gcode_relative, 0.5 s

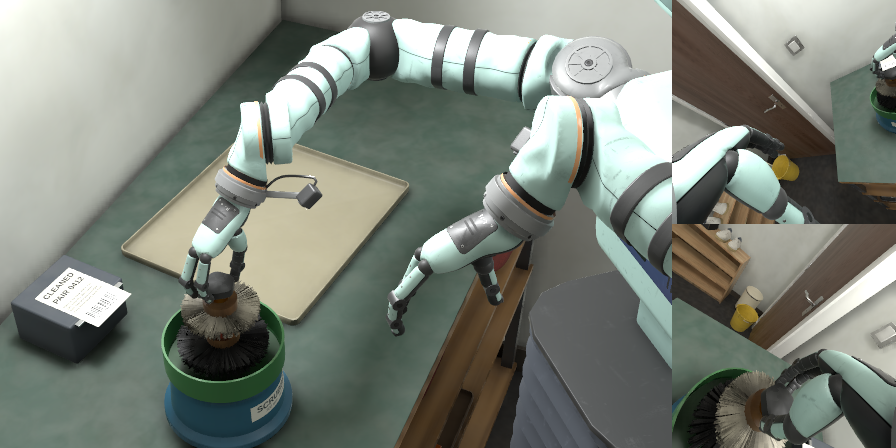R 563 -187 227, -1 -1 -100, 89 45 -1, 34, tips 12 17 104, 19 63 105, 4 64 105. L 407 136 445, 0 0 -100, -100 0 0, 81, tips 13 10 103, 18 -89 104, 3 -90 105. Base. Camera 721 784 1147, -23 -73 -64, -95 30 0

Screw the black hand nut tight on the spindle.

T1 G91 G1 X2.7 Y0.4 Z-0.3 A-0.1 B0.1 C-59.0 S19.3
T1 M100 (thumb) -0.6 -10.3 6.9
T1 M100 (index) 0.0 6.9 3.0
T1 M100 (middle) -0.6 4.0 2.1
T2 G91 G1 X0.2 Y0.3 Z-0.1
